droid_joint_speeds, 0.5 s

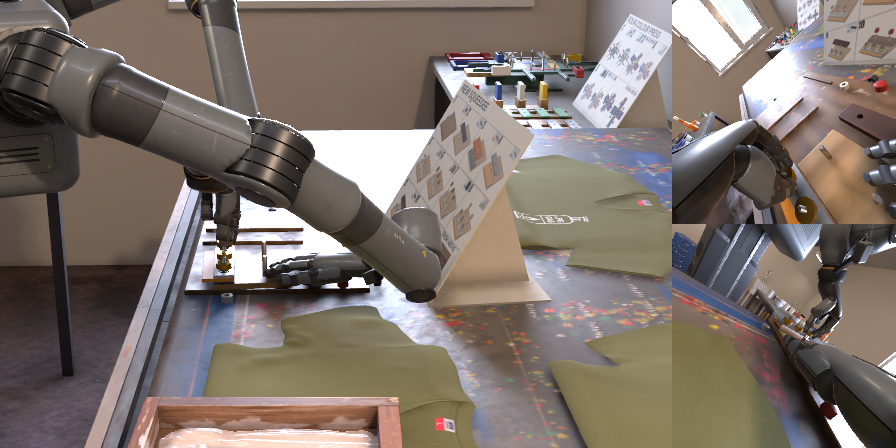R joints 60 46 -96 60 -29 74 53, 479 -104 -23, -18 27 -95, -54 78 32, 28, tips 58 103 74, 33 143 96, 6 153 102, -22 144 97. L joints 111 25 -119 110 -91 78 -16, 379 64 57, 0 1 -100, -44 -90 -1, 15, tips 17 -31 123, 25 -61 125, 6 -63 124, -13 -42 57. Torso joints 694. Base. Camera -84 -1615 657, 35 88 -32, 93 -37 0

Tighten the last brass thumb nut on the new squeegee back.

[0.00, 0.00, 0.00, 0.00, 0.00, 0.00, 0.00, 0.71, 0.000, 0.000, 0.000, 0.000, 0.000, 0.000, 0.000, 0.000, 0.000, 0.000, 0.000, 0.000, 0.38, 0.18, -0.35, 0.72, -1.48, -0.81, -0.72, 1.00, 0.000, 0.002, 0.002, 0.000, -0.002, 0.002, 0.000, 0.000, 0.000, 0.000, -0.003, -0.002, -0.001, 0.000, 0.000, 0.000]
